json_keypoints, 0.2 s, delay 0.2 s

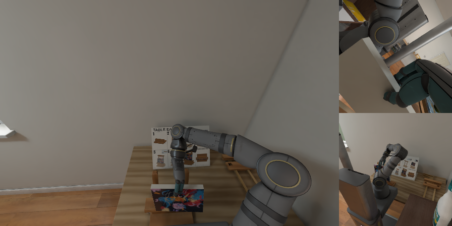R 242 112 298, -25 15 -96, -96 7 26, 13, tips 13 25 105, 18 51 105, 4 50 105. Base. Camera 29 154 782, 84 -5 -53, -5 -100 0
{"arm": {"points": [271.7, 94.1, 412.6, 257.5, 111.3, 293.6, 226.0, 113.6, 302.2], "thumb": [13.1, 25.3, 104.5], "index": [17.6, 50.9, 104.8], "middle": [4.3, 50.4, 105.0]}, "base": [0.0, 0.0, 0.000]}

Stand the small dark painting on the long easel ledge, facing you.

{"arm": {"points": [325.6, 102.1, 373.3, 296.9, 131.6, 260.1, 278.0, 130.8, 266.5], "thumb": [13.7, 45.9, 96.5], "index": [17.1, 41.2, 101.5], "middle": [4.3, 40.7, 100.8]}, "base": [-0.1, 0.0, 0.000]}
